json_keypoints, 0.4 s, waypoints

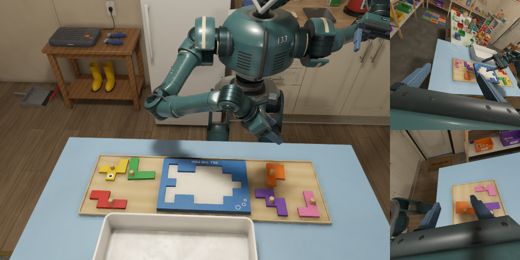R 431 12 216, -11 73 -68, 99 11 -4, 71. L 237 330 385, 84 -23 -50, -17 -97 17, 110. Base. Camera 1092 -220 847, -72 -2 -69, -3 100 0
{"right": {"points": [444.1, -75.1, 297.5, 386.4, 7.2, 217.8, 476.4, 17.1, 214.5]}, "left": {"points": [136.4, 358.1, 445.1, 225.8, 267.2, 396.4, 247.5, 393.5, 374.2]}, "base": [0.0, 0.0, 0.000]}

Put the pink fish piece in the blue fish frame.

{"right": {"points": [475.2, 30.8, 251.0, 474.3, 98.6, 148.5, 523.5, 77.4, 148.0]}, "left": {"points": [136.5, 358.2, 445.0, 225.9, 267.3, 396.4, 247.6, 393.5, 374.1]}, "base": [-0.1, -0.2, 0.000]}
